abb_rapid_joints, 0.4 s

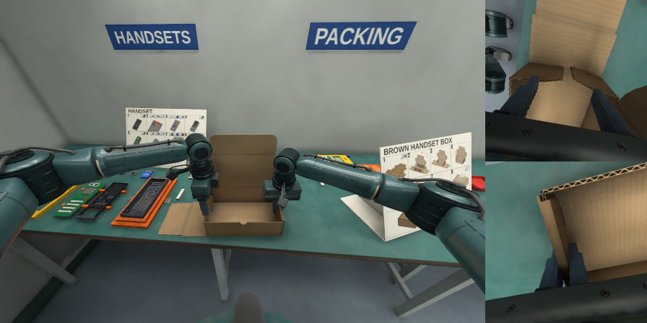R joints 75 28 -84 88 77 -88 58, 491 -109 43, 1 1 -100, -3 100 0, 10. L joints 87 33 -94 94 87 -85 -28, 482 130 88, 1 0 -100, 100 2 1, 74. Torso joints 319. Base. Camera 113 3 505, 83 2 -56, 3 -100 0
T_ROB_R: MoveAbsJ [75.0,28.4,-84.1,88.4,76.7,-87.8,57.6], vmax, fine, tool0;
T_ROB_R: g_MoveTo 9.6;
T_ROB_L: MoveAbsJ [87.4,33.1,-93.5,93.9,87.2,-84.9,-27.7], vmax, fine, tool0;
T_ROB_L: g_MoveTo 74.3;
Set_torso [318.7];
Set_base [0.0,0.0,0.0];

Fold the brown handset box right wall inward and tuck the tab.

T_ROB_R: MoveAbsJ [73.9,28.4,-84.8,87.3,76.3,-86.8,56.8], vmax, fine, tool0;
T_ROB_R: g_MoveTo 0.3;
T_ROB_L: MoveAbsJ [88.2,34.5,-92.9,95.5,87.9,-86.0,-26.6], vmax, fine, tool0;
T_ROB_L: g_MoveTo 33.9;
Set_torso [316.7];
